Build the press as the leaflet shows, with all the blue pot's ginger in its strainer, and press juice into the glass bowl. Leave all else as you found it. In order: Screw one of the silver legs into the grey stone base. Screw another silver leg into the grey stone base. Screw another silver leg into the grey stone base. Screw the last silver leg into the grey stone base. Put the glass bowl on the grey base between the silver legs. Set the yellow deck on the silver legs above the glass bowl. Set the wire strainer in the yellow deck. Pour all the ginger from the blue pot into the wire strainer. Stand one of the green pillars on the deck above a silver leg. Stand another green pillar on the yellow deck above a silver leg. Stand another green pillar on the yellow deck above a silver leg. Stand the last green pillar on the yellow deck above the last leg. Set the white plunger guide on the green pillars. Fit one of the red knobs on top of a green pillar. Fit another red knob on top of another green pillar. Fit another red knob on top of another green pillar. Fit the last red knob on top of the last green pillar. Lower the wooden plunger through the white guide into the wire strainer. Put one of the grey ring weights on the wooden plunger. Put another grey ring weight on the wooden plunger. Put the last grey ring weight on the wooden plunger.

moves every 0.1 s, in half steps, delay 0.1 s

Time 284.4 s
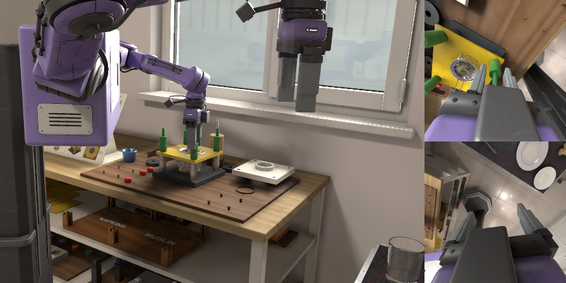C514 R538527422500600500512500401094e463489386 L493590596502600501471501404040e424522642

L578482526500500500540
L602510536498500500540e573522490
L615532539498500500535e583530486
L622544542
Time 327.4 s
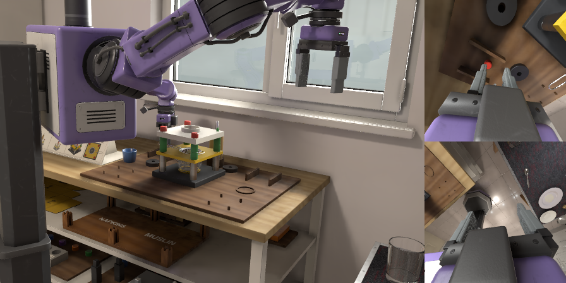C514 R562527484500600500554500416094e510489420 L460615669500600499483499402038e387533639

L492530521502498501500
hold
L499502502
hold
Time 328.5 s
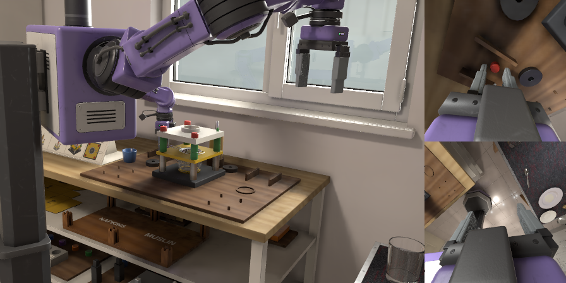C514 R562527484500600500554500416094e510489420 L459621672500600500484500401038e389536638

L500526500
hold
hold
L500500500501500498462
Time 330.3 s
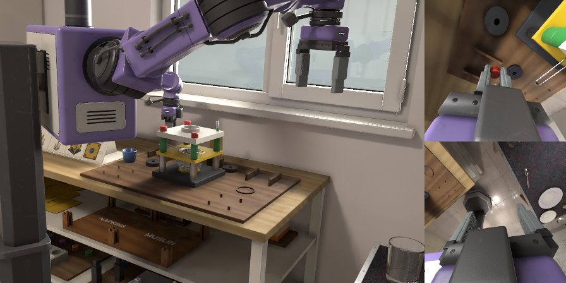C514 R562527484500600500554500416094e510489420 L469599663501600501477501403023e390529640

L558386447499514502500
L563394442500514500500
L571408434500516500500e562482500
L585436423500518500500
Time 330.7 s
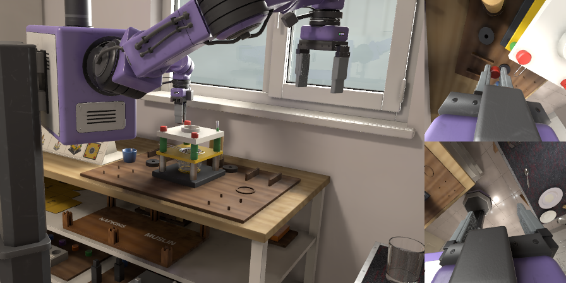C514 R562527484500600500554500416094e510489420 L479580654500600501470501405023e397524640

L595464416498520499500
L601482409498522499500
L601488407500522500500e597496478
L599488408501522498500e598500472
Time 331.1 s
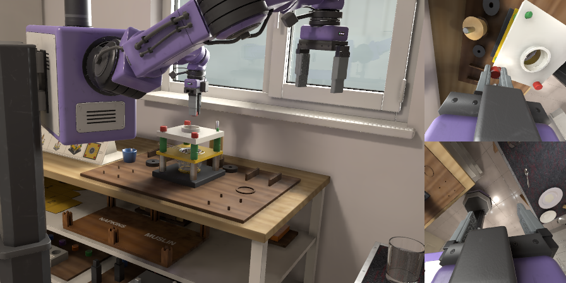C514 R562527484500600500554500416094e510489420 L494574640500600500459500409023e413523638

L594490413501520498500e594504467
L579492428501518498500
L560494446501514498500
L536496466
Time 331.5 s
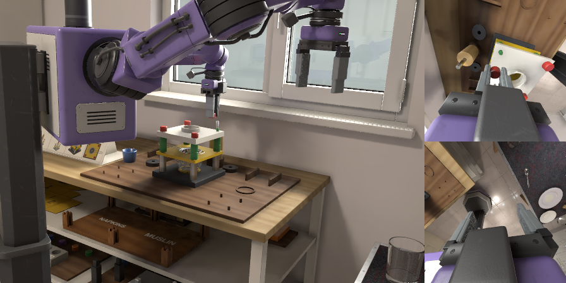C514 R562527483500600500554500416094e510489420 L509572626500600500449500414023e427523633

hold
hold
hold
hold
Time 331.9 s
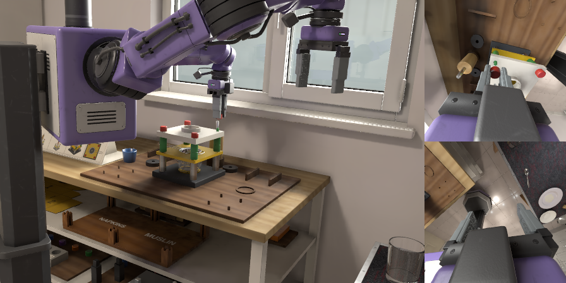C514 R562527484500600500554500416094e510489420 L513571623501600500447501415023e429523632

hold
hold
L498520499499500502500
L496538501
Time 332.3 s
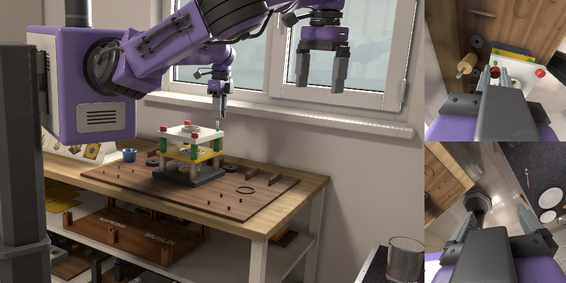C514 R562527484500600500554500416094e510489420 L513572623501600500447501415023e429523632

L496550501
L498548501e496530499
L500542500e496524499
L500534500e501520498
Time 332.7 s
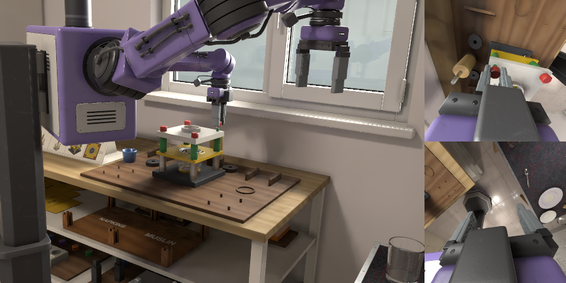C514 R562527484500600500554500416094e510489420 L512580623500600500447500415023e429527632

L500530500
L500526500
L498524499
L498530499
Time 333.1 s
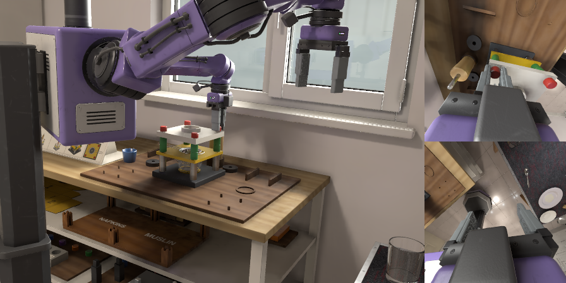C514 R562527483500600500554500416094e510489420 L512583623501600500447501415023e429528632

L498532499498500501500
L499528502
L499516502
L499504502
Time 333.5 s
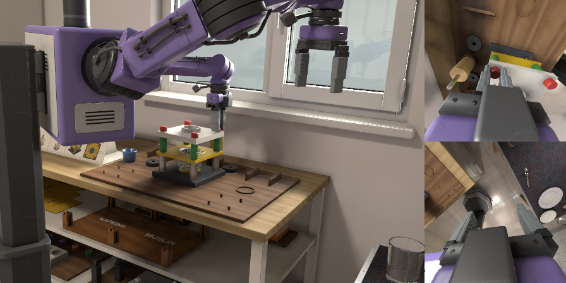C514 R562527483500600500554500416094e510489420 L512583623501600500447500415023e428529632

L500502500
L500500500
hold
hold
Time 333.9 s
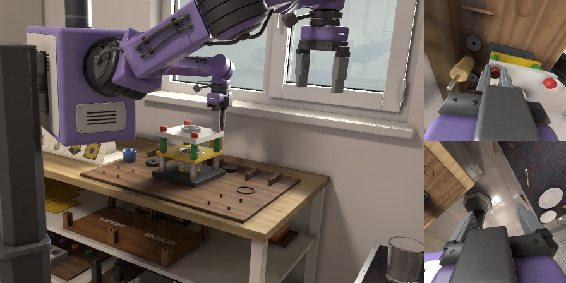C514 R562527484500600500554500416094e510489420 L512583623500600500447500415023e428528632

L498500499500500500515
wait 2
L500500500
L500498500
L499484502
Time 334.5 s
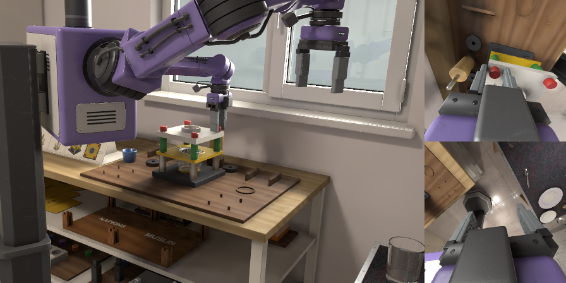C514 R562527484500600500554500416094e510489420 L512583623500600499447500415038e428528632

L500468506500498500500e498490501
L500460531500492500500e499488502
L501464560500484500531e499486502
L499478589500478500500e499488502
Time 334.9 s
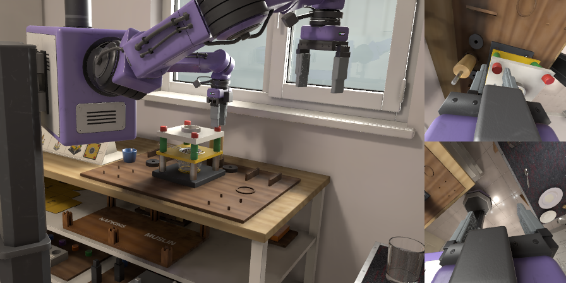C514 R562527483500600500554500416094e510489420 L512578627500600499450500413046e428526632

L500492608502474501500e507496498
L499502614502472501500
L500506608502472501500
L499506589500478500500
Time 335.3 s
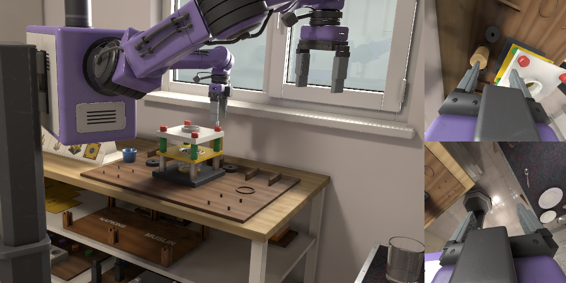C514 R562527484500600500554500416094e510489420 L512577645500600500464500407069e429525631

L499504566500484500500
L499502541502490501500
hold
hold
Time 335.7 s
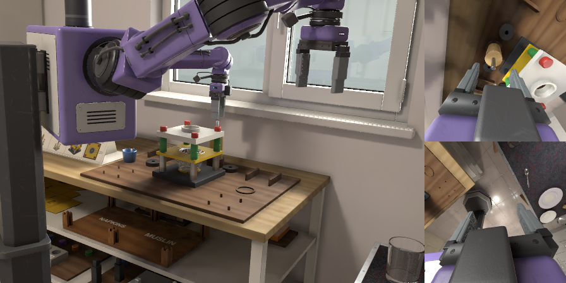C514 R562527484500600500554500416094e510489420 L512578654500600500471500404069e432525630

hold
hold
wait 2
L500518500
L499536502
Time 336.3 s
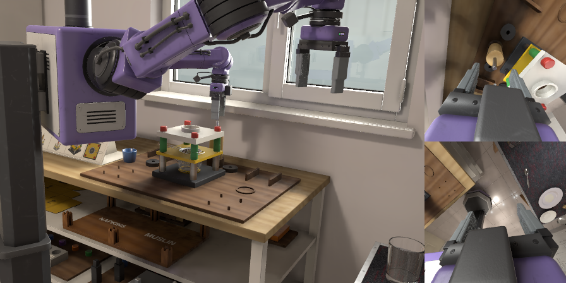C514 R562527484500600500554500416094e510489420 L512578654500600500471500404069e432525630

L499556502
L499568502499500498500e499534498
L500576500e499538496
L498576499e502538494
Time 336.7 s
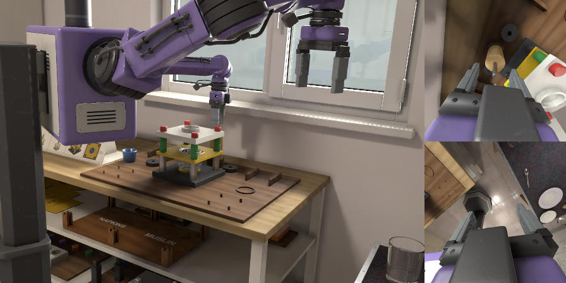C514 R562528484500600500554500416094e510489420 L512589654500600500471500404069e432529629

L500568500e506532491
L500556500
L500536500
hold
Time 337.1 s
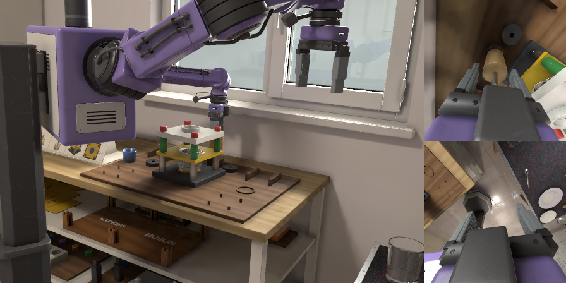C514 R562527484500600500554500416094e510489420 L512599654500600499471500404069e433534628

L500506500
L500502500500500500460
L500500500500500500460
L500500500500500500460
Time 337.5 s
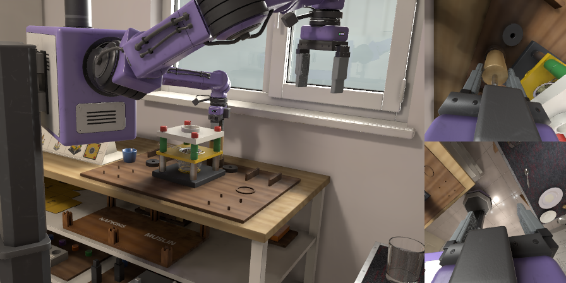C514 R562527484500600500554500416094e510489420 L512599655501600500471500404053e433534628

L500500500500500500490
L500500500500500500490
L500500500500500500490
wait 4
L500478500
L498454499
L499416498
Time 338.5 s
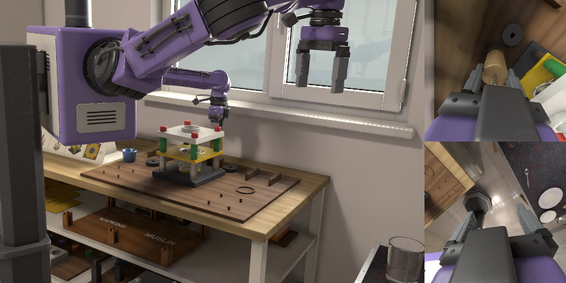C514 R562527484500600500554500416094e510489420 L512598655500600500471500404053e433534628

L494388492e485458517
L490370483
L484362475
L479360470500502500500
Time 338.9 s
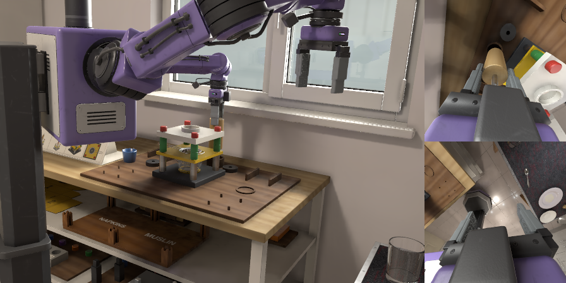C514 R562527484500600500554500416094e510489420 L511580653501600500471500404053e430528631

L476362465e476444514
L469370454
L460384440500502500500
L446412417500504500500
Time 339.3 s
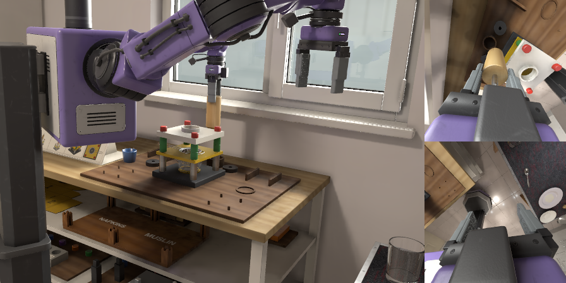C514 R562527484500600500554500416094e510490420 L506556645501600500470500405053e424516634

L432444399499506502500e434474522
L424466389
L426480391498506501500
L438490407
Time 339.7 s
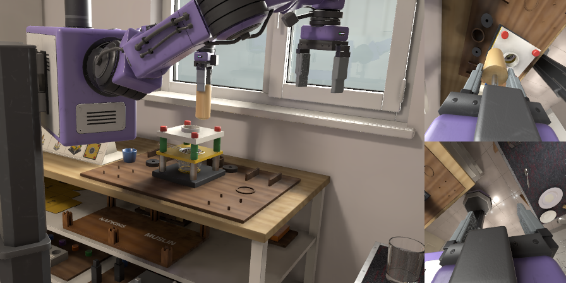C514 R562527484500600500554500416094e510489420 L495548629501600500468501405053e413511638

L451498427
L471502455499502502500
hold
L494500492
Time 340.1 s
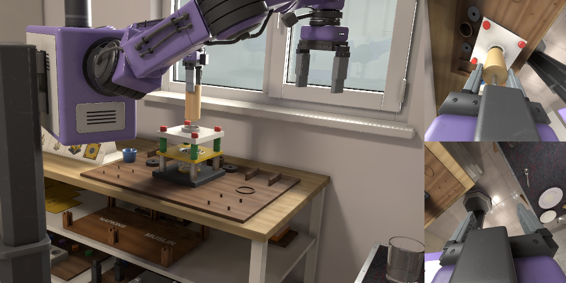C514 R562527484500600500554500416094e510489420 L489548619501600500466500406053e409510638

hold
hold
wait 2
L498514499499500498500
L496530501e488526505
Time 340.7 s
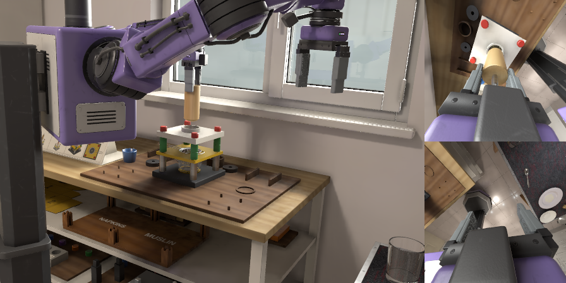C514 R562527484500600500554500416094e510489420 L489549619500600500466500406053e408510639

L496536501
L496530501501500498500
L498518499
hold
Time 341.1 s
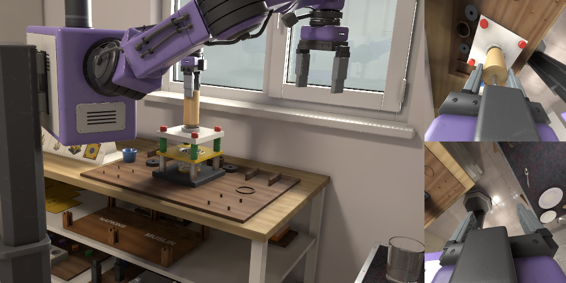C514 R562527484500600500554500416094e510489420 L488554619502600500466500406053e407514639

hold
hold
hold
L499514502
L500528500
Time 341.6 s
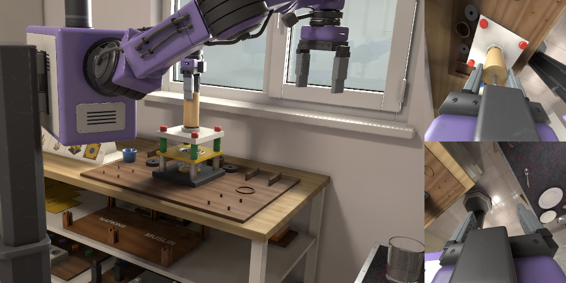C514 R562527484500600500554500416094e510489420 L488555619502600500466500406053e407514639

L498540499
L499544498
L498546499
L500546500
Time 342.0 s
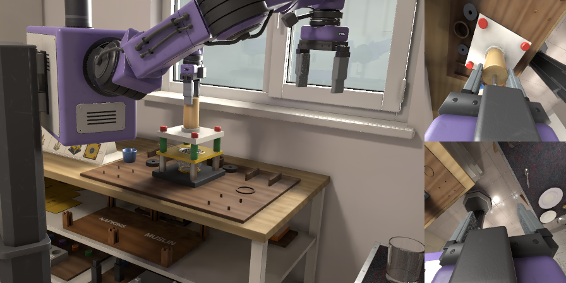C514 R562527484500600500554500416094e510489420 L488561619502600500466500406053e406517640

L500546500e499524502
L500546500e498526499
L498546499e498528499
L498546499
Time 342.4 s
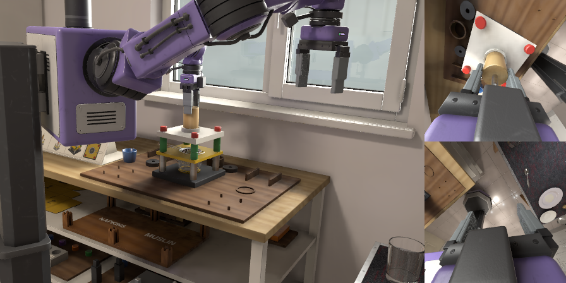C514 R562527484500600500554500416094e510489420 L488568619502600500466500406053e406520640

L498542499
L498536499
L498528499
L500522500
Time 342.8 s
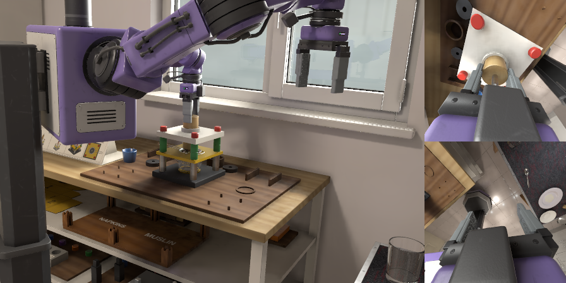C514 R562527484500600500554500416094e510489420 L488577619502600500466500406053e405524640

L500514500
hold
hold
hold
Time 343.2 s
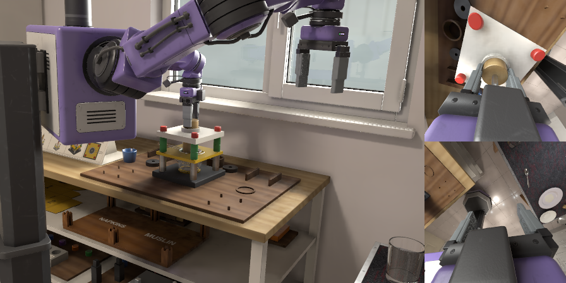C514 R562527484500600500554500416094e510489420 L488579619502600500466500406053e405525639

hold
hold
hold
L498500499500500500515
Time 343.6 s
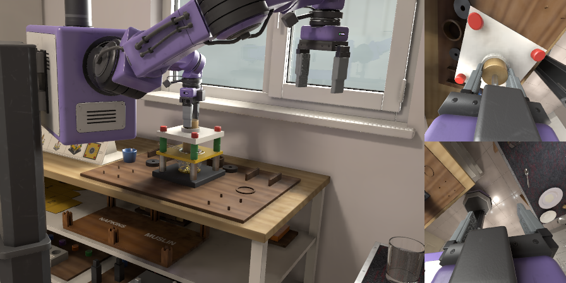C514 R562527484500600500554500416094e510489420 L488579619502600500466500406053e405525639

hold
hold
hold
L500492500
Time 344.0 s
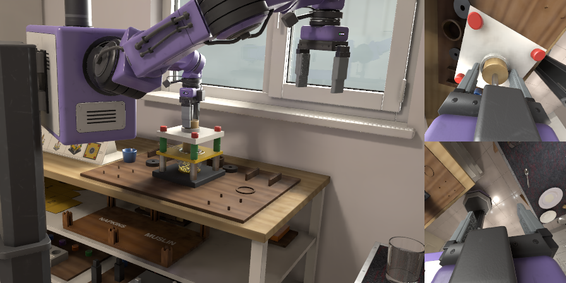C514 R562527484500600500554500416094e510489420 L488579619502600500466500406068e405525640

L500474500
L492460508499502498500
L469462525496506493500
L442478547493510486505
